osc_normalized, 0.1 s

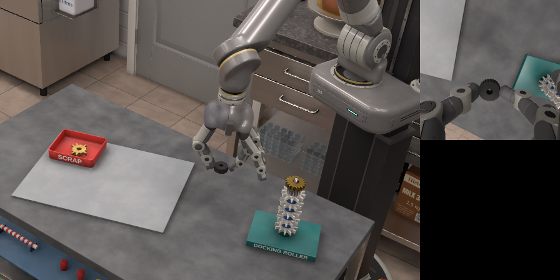R 623 80 185, 1 0 -100, -77 64 -1, 27, tips 0 -27 176, 30 97 175, 0 24 178, -30 95 176. Camera 1533 1015 1154, -56 -60 -57, -78 62 10

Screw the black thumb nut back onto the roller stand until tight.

[-0.067, 0.091, 0.073, -0.004, -0.001, 0.086, 0.83, 0.000, 0.000, 0.000, 0.000, 0.000, 0.000, 0.000, 0.000, 0.000, 0.000, 0.000, 0.000]
